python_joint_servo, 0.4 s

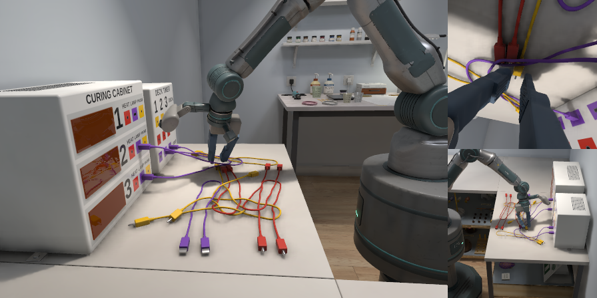R joints -29 32 104 -33 39 107, 577 201 34, 30 -23 -93, 78 61 10, 19. Torso joints 38. Base. Camera 164 904 314, 45 -84 -30, -88 -47 -3
arm.servo_j([-0.500, 0.554, 1.822, -0.582, 0.683, 1.870])
arm.gripper.move(0.019)
torso.move(0.038)
base.move(0.000, 0.000, 0.000)

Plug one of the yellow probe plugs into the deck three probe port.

arm.servo_j([-0.487, 0.574, 1.830, -0.605, 0.655, 1.885])
